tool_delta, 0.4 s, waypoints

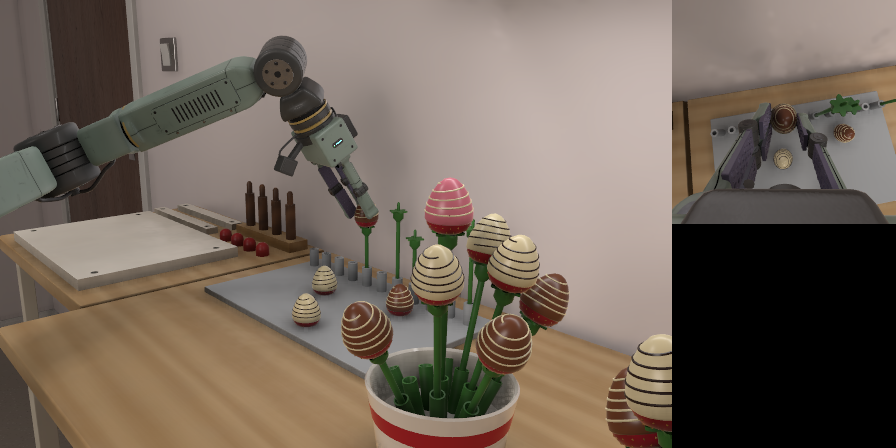R 37 212 986, 46 85 25, 48 0 -88, 31. Base. Camera 358, 0 24 97, 100 1 0

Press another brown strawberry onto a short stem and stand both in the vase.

R514499483500497500496 B500500500
